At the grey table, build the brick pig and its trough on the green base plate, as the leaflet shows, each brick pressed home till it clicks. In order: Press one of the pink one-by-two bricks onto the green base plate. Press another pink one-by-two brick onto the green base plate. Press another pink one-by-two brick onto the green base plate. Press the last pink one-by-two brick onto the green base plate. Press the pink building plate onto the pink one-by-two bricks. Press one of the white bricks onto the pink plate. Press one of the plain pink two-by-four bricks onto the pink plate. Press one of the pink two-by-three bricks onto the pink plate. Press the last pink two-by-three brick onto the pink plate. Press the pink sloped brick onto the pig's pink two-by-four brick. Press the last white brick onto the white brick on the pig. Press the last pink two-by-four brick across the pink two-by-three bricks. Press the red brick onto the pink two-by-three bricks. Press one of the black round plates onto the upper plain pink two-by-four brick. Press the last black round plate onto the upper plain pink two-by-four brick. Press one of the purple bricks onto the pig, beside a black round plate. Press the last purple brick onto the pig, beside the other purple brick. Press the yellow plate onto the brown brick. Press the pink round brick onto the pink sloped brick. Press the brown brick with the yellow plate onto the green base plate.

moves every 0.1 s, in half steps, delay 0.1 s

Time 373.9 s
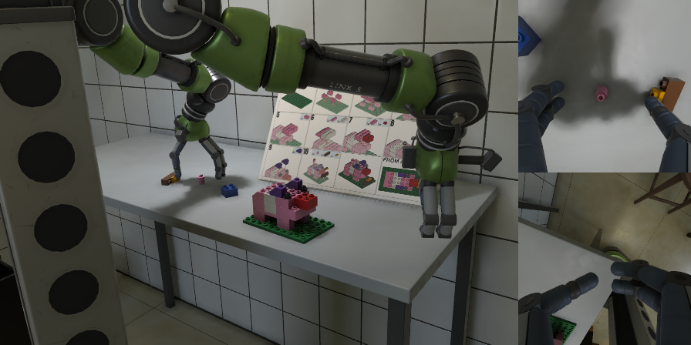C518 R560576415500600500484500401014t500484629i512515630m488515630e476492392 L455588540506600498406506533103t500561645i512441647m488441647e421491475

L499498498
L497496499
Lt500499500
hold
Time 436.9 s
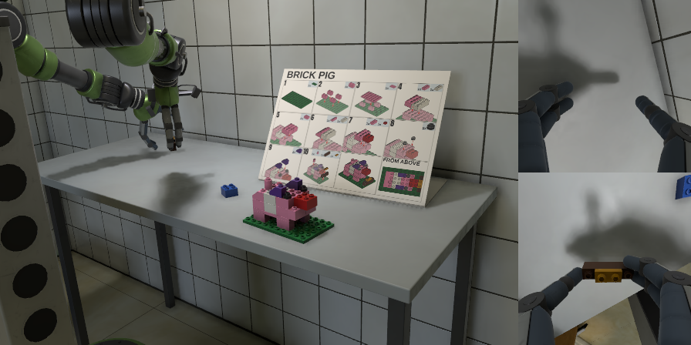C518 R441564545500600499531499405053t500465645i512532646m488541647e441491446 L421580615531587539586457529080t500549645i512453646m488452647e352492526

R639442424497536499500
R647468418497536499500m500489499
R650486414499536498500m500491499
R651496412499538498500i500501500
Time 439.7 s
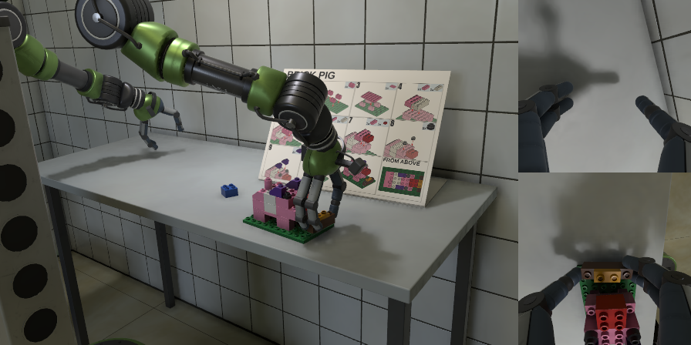C518 R523586456497600500434498425054t500464645i512530646m488540647e439492462 L421580615531587539586457529080t500549645i512453646m488452647e352492526

hold
hold
R497500499
hold
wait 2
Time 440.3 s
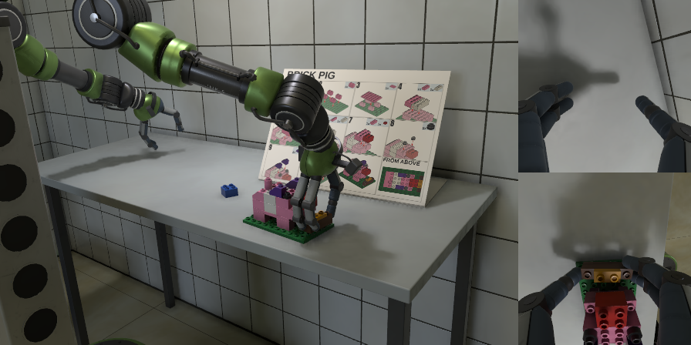C518 R523586457497600500434498425054t500464645i512530646m488540647e437492462 L421580615531587539586457529080t500549645i512453646m488452647e352492526

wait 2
R495500503500494500500
R491500504500488500500
R490502502
R494502501
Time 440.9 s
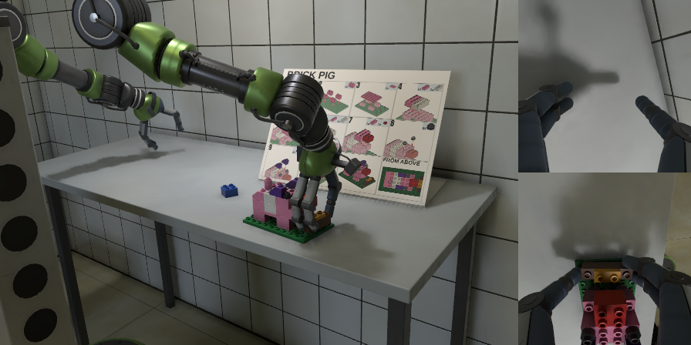C518 R522587458497600500437498423054t500464645i512530646m488540647e437492462 L421580615531587539586457529080t500549645i512453646m488452647e352492526

R496504500
R497504499
R499506498
R499506498
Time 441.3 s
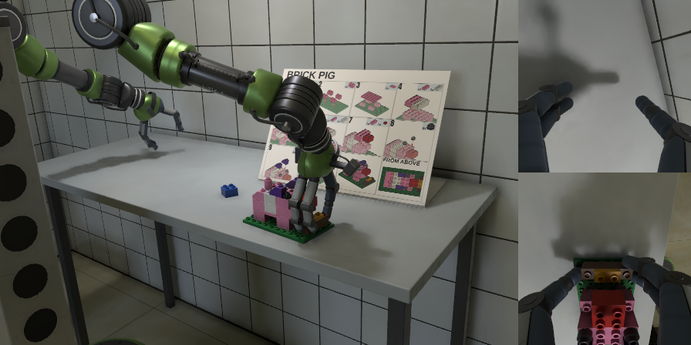C518 R521587458497600500438498421054t500464645i512530646m488540647e437492462 L421580615531587539586457529080t500549645i512453646m488452647e352492526

R499508498
R499510498
R499512498m500490498
hold
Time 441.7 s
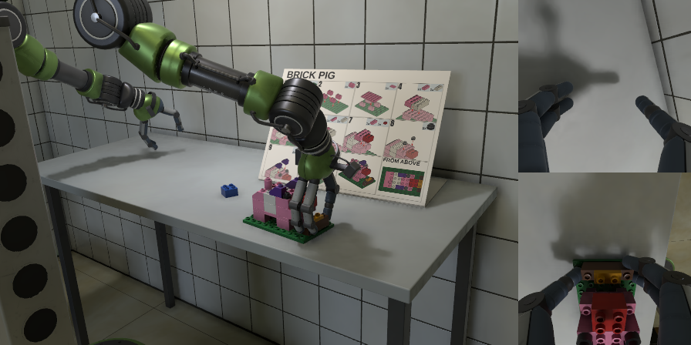C518 R521588458497600500438498421053t500464645i512530646m488540647e438492462 L421580615531587539586457529080t500549645i512453646m488452647e352492526

R499508498m500490499
hold
hold
hold
R499504498
R499502498
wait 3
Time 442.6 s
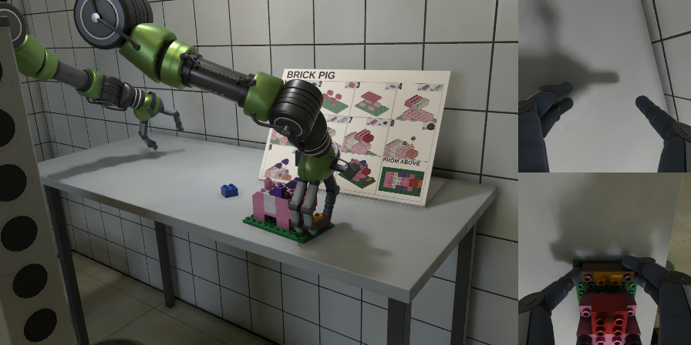C518 R521589458497600501438498421053t500465645i512530646m488540646e438493462 L421580615531587539586457529080t500549645i512453646m488452647e352492526

hold
R500502496i500499500m500488499
hold
hold
Rm500490499
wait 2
R501500497t500503500m500495500
R501496497t500499500m500499500
R499488498t500498500i500502500m500501500
R499478498500498500500t500497500i500503500m500503500
R499468498499492498500t500497500i500505500m500504500
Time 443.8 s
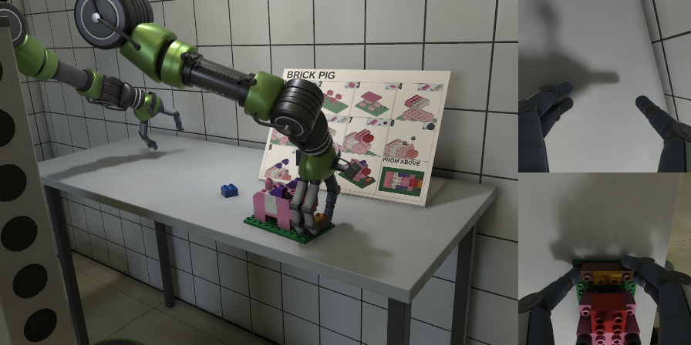C518 R522588457497600500438498422055t500463645i512530646m488541646e438493462 L421580615531587539586457529080t500549645i512453646m488452647e352492526

R499464498496486497500t500494500i500511500m500506500
R500468496496484497500m500503500
R502476495497484499500i500508500m500499500
R502486495
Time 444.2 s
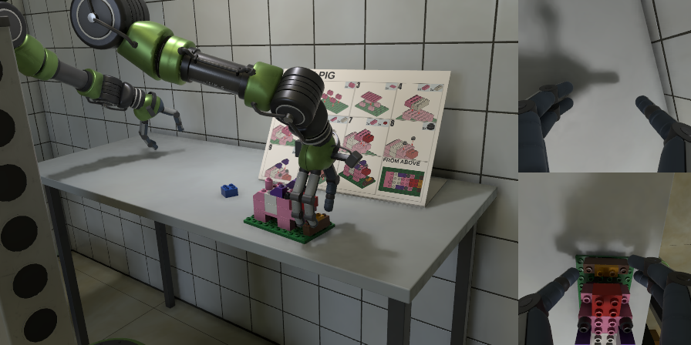C518 R522583457498600499443498418067t500458645i512539646m488546646e436492462 L421580615531587539586457529080t500549645i512453646m488452647e352492526

hold
hold
R499498498i500501501
hold
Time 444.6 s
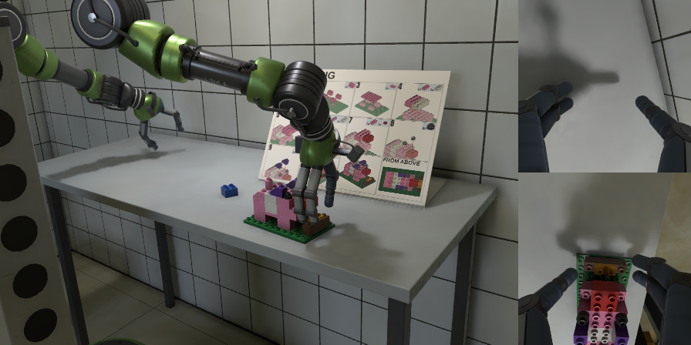C518 R522582457498600498446497416069t500456645i512542646m488544646e437492462 L421580615531587539586457529080t500549645i512453646m488452647e352492526

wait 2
R499500498499500498500t500505500i500496500m500496500
Rt500512500i500488500m500488500
Rt500512500m500488500
R499500498t500511500i500488500m500488500
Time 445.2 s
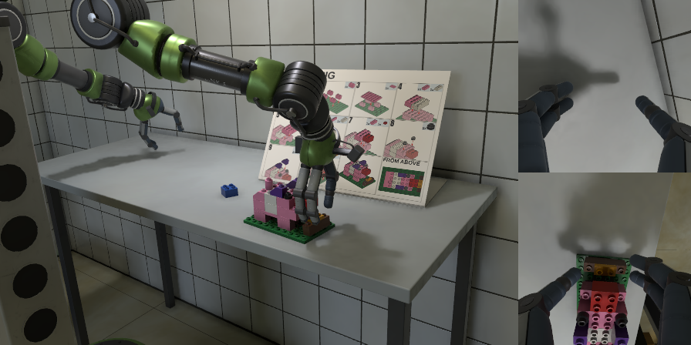C518 R522582456498600498446497416056t500463645i512537647m488537647e437492462 L421580615531587539586457529080t500549645i512453646m488452647e352492526

Rt500504500i500497500m500497500
Rt500511497i500491498m500491498
R499500498501500497500t500502500i500497500m500498500
R499502498t500509498i500492498m500493499
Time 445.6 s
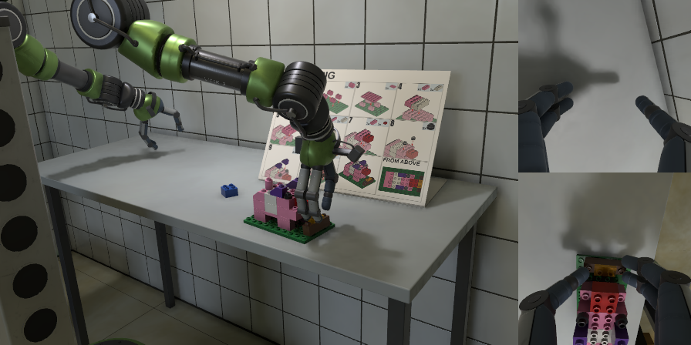C518 R523582456499600498446497416037t500474644i512528646m488528646e437492462 L421580615531587539586457529080t500549645i512453646m488452647e352492526

R498506496t500497502i500501501m500501501
R499512498
R501518497i500503501
R501522497
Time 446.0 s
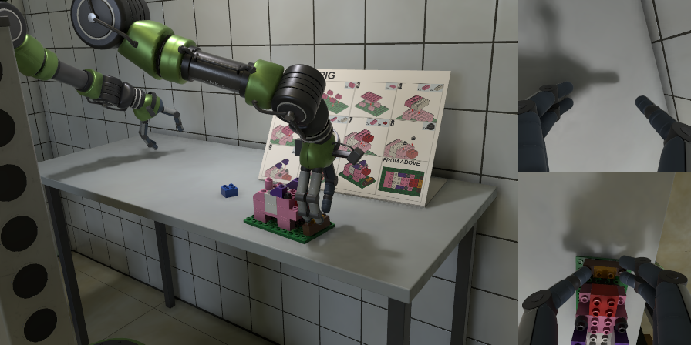C518 R523583456500600498446498416036t500473646i512527647m488527646e437492462 L421580615531587539586457529080t500549645i512453646m488452647e352492526

R501524497
R499528498t500498500
R499526498m500500501
Rt500498500m500500502
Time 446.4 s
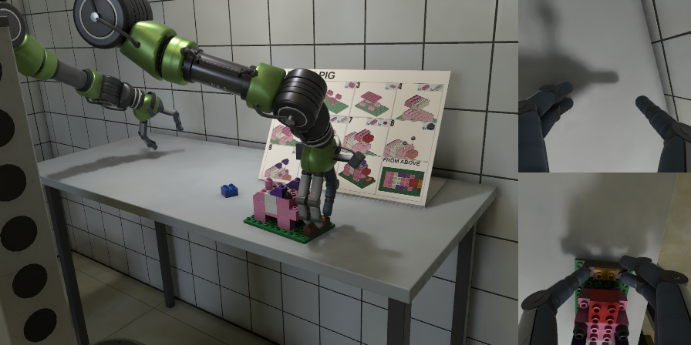C518 R523584456500600498446498416038t500472645i512527647m488528645e439492462 L421580615531587539586457529080t500549645i512453646m488452647e352492526

hold
R497522499m500500503
R498512501t500498501
R498502501t500501500i500498499m500501502
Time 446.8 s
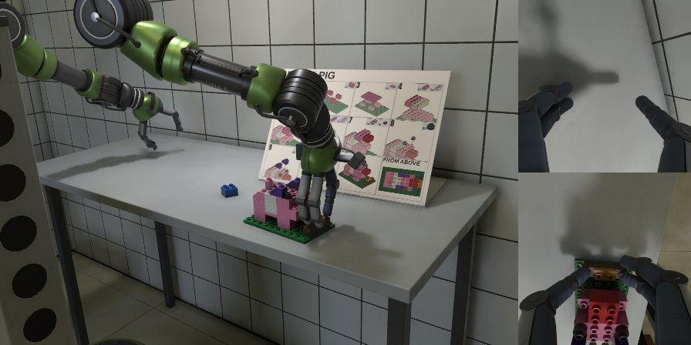C518 R523585456499600498446498416038t500472645i512527647m488527645e439492462 L421580615531587539585457529080t500549645i512453646m488452647e352492526

R498492501t500505499i500495499m500499501
R498486501i500496499
R497484499
Rt500496501i500503501m500501501
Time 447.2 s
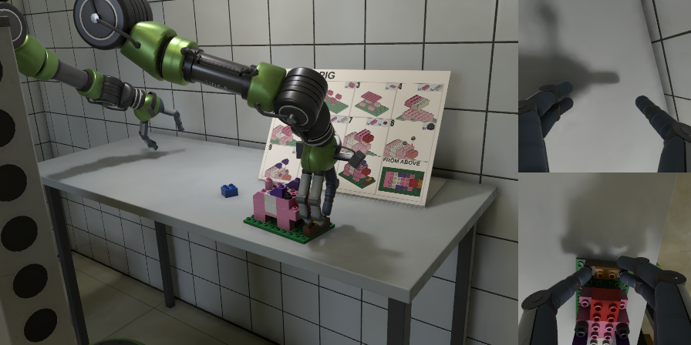C518 R523584456499600498446498416032t500476644i512524646m488527646e438493462 L422580615530587539586457529080t500549645i512453646m488452647e352493526

Ri500504501m500501501
hold
hold
hold
R499490498t500494500i500506500m500506500
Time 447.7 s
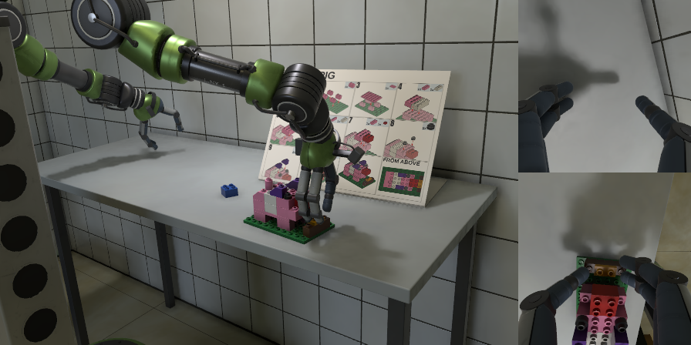C518 R523582456500600498446498416039t500471645i512527647m488528647e437492462 L421580615531587539586457529080t500549645i512453646m488452647e352492526

R499478498t500486500i500515500m500514500
R504458494t500481500i500520500m500520500
R510438489t500485500
R519414480
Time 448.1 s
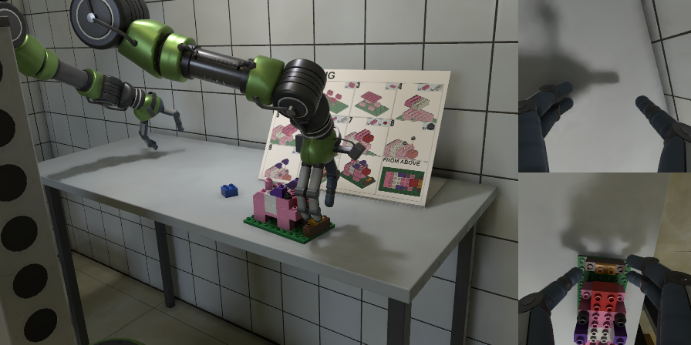C518 R523580456500600498446498416062t500459645i512539647m488539647e436492462 L421580615531587539586457529080t500549645i512453646m488452647e352492526

R527396472
R530394470m500501500
R527404472
R521428479
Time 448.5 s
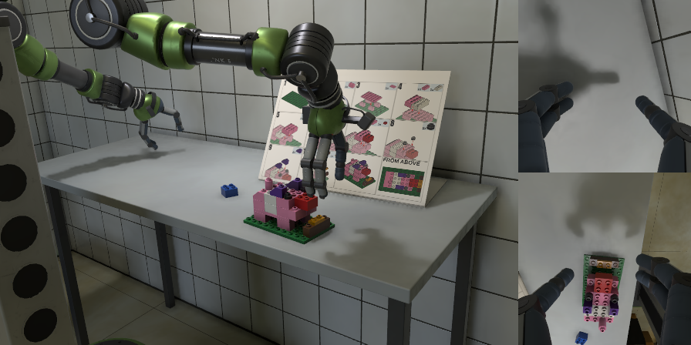C518 R527565452500600498446499416079t500451645i512548647m488548647e437492463 L421580615531587539586457529080t500549645i512453646m488452647e352492526

R515450484
R506472490
R502486495
hold
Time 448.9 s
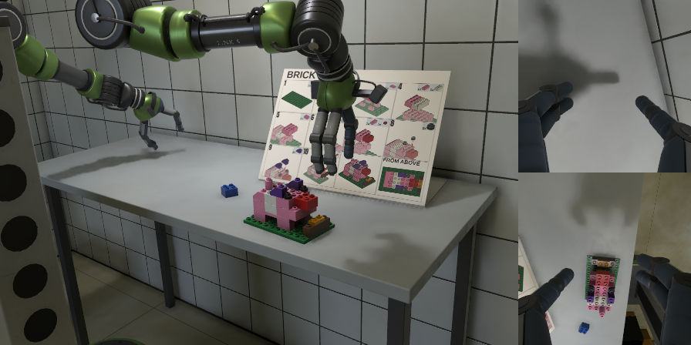C518 R530555449500600498446498416079t500451645i512548647m488548647e439493462 L421580615531587539586457529080t500549645i512453646m488452647e352492526

hold
hold
hold
hold
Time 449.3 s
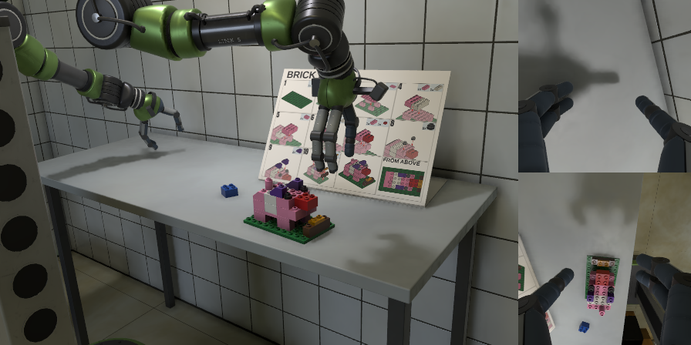C518 R530555449500600498446498416079t500451645i512548647m488548647e439493462 L421580615531587539586457529080t500549645i512453646m488452647e352492526

hold
hold
hold
hold
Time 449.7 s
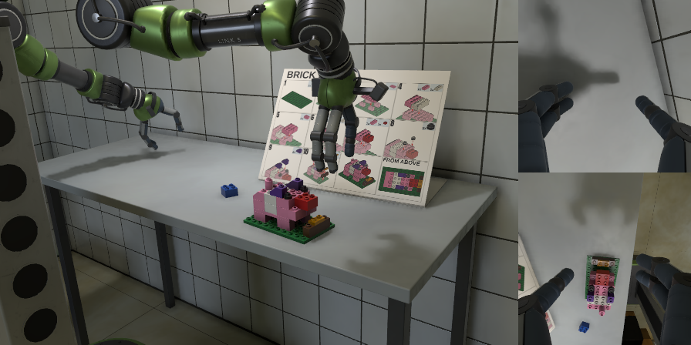C518 R530555449500600498446498416079t500451645i512548647m488548647e439493462 L421580615531587539586457529080t500549645i512453646m488452647e352492526

hold
hold
hold
hold
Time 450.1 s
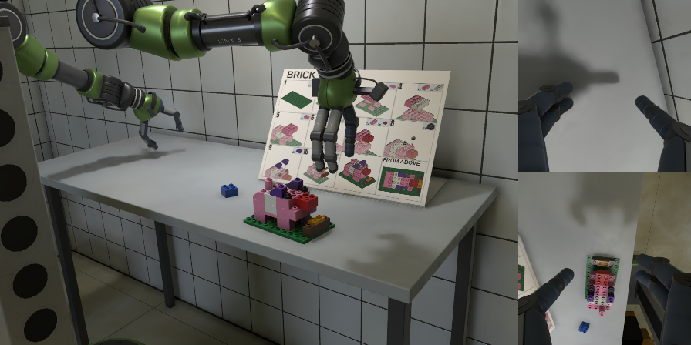C518 R530555449500600498446498416079t500451645i512548647m488548647e439493462 L421580615531587539586457529080t500549645i512453646m488452647e352492526

done
